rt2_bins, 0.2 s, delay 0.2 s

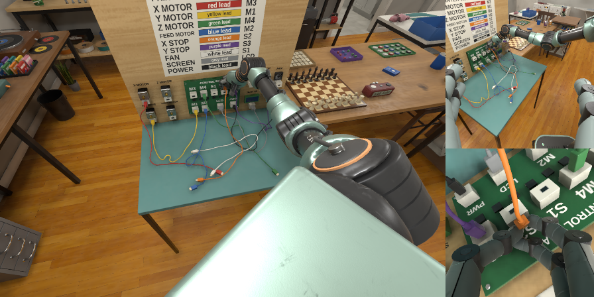R 682 -613 204, 68 -12 -72, 62 62 48, 0, tips 0 -5 142, 12 16 149, -12 -3 141. L 431 127 554, 0 -96 -29, -100 0 0, 126, tips 0 75 145, 12 -74 147, -12 -74 147. Base. Camera 109 -52 746, 45 -42 -78, -68 -73 0

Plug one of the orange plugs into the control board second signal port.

0 129 128 126 128 128 128 255 128 128 128 128 128 128 128 128 128 128 128 128 128 128 128 0 128 128 128 128 128 128 128 128 128 128 128 128
